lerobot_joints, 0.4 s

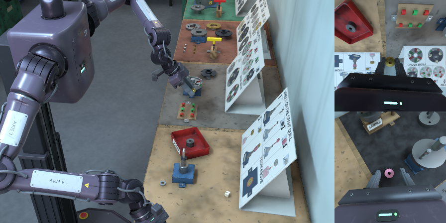R joints -19 58 -5 106 -22 -49 -90, 470 -443 76, 54 -30 -79, -49 -87 0, 55. L joints 98 71 -123 126 -42 -43 126, 484 276 184, 61 8 -79, 1 99 11, 27. Torso joints 881. Base. Camera 587 -1157 1082, -12 81 -57, 99 13 -1
{"right_j1.pos": -19.4, "right_j2.pos": 57.7, "right_j3.pos": -4.9, "right_j4.pos": 106.0, "right_j5.pos": -22.2, "right_j6.pos": -48.7, "right_j7.pos": -89.9, "right_grip.pos": 50, "left_j1.pos": 98.1, "left_j2.pos": 70.8, "left_j3.pos": -123.0, "left_j4.pos": 125.7, "left_j5.pos": -41.8, "left_j6.pos": -43.0, "left_j7.pos": 126.3, "left_grip.pos": 24, "t1.pos": 881.0, "forward.pos": 0.0, "left.pos": 0.0, "turn_left.pos": 0.0}

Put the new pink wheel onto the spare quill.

{"right_j1.pos": -17.8, "right_j2.pos": 56.9, "right_j3.pos": -6.8, "right_j4.pos": 104.9, "right_j5.pos": -21.1, "right_j6.pos": -49.3, "right_j7.pos": -90.8, "right_grip.pos": 46, "left_j1.pos": 98.1, "left_j2.pos": 70.8, "left_j3.pos": -122.9, "left_j4.pos": 125.7, "left_j5.pos": -41.9, "left_j6.pos": -43.0, "left_j7.pos": 126.3, "left_grip.pos": 0, "t1.pos": 880.9, "forward.pos": -0.1, "left.pos": -0.1, "turn_left.pos": 0.0}
